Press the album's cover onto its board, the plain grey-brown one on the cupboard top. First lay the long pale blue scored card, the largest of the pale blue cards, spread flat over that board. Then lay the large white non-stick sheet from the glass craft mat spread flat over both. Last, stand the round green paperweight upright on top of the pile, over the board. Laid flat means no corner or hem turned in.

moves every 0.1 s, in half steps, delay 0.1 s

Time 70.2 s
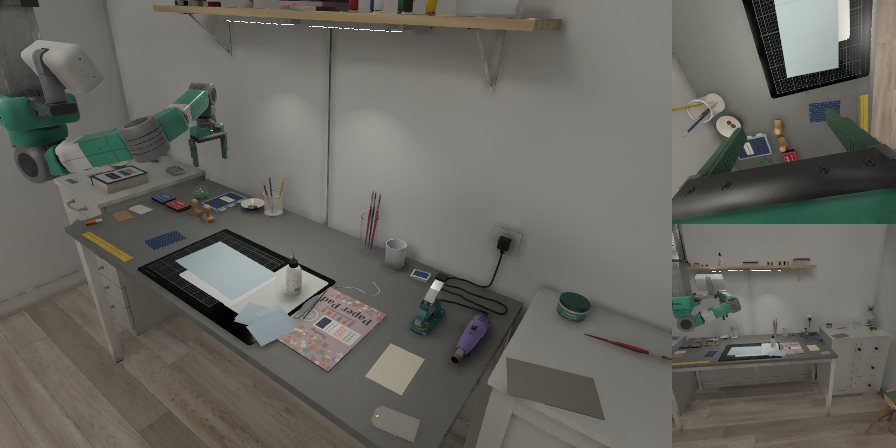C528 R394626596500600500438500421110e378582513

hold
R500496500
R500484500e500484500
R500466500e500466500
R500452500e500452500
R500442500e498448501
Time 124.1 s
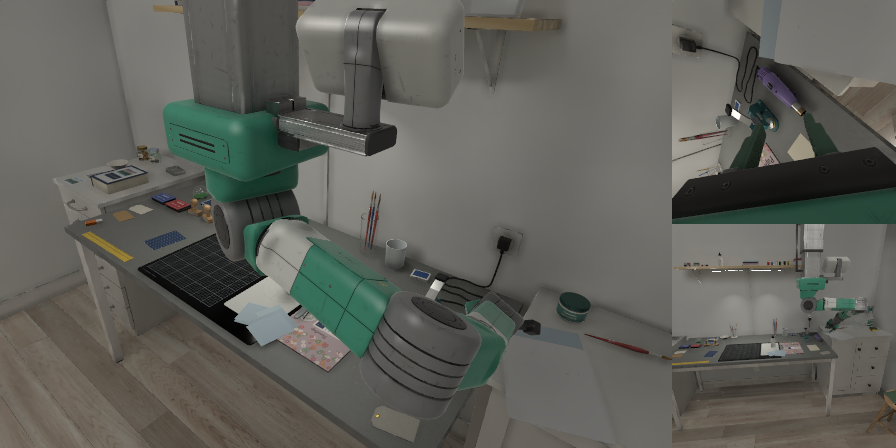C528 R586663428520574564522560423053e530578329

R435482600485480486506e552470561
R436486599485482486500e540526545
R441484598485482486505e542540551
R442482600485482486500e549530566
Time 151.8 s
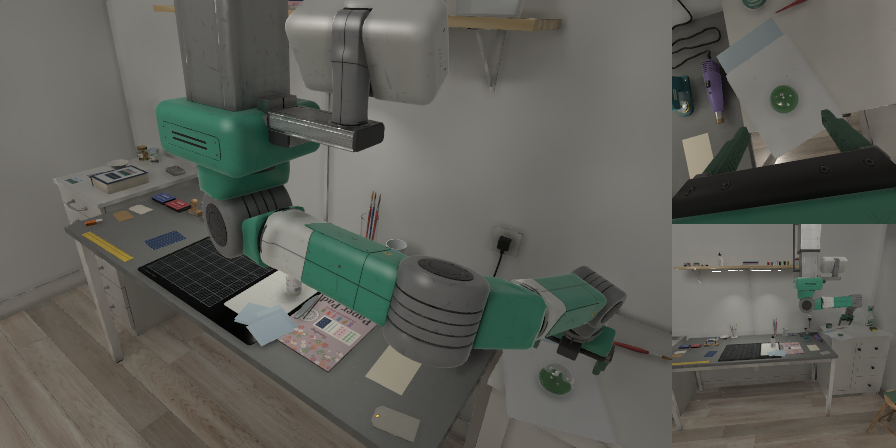C528 R621652399526590535580500439099e533576339

hold
hold
hold
hold
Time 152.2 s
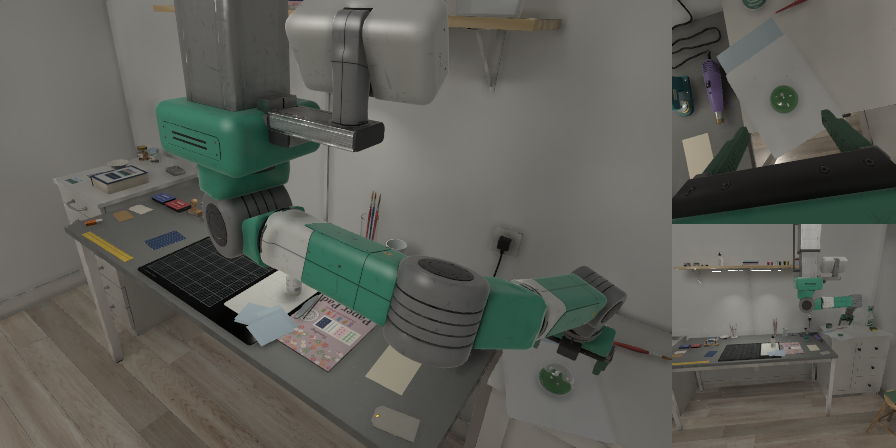C528 R621652399526590535580500439099e533576339

hold
hold
hold
hold
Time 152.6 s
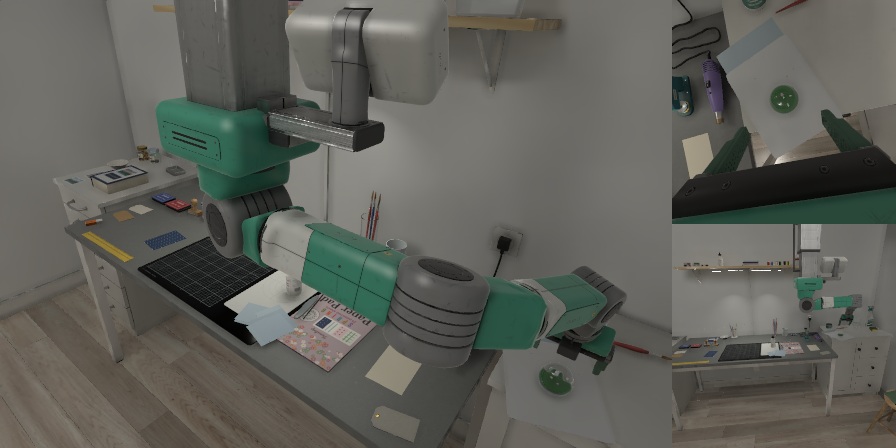C528 R621653399526590535580500439099e533576339

done
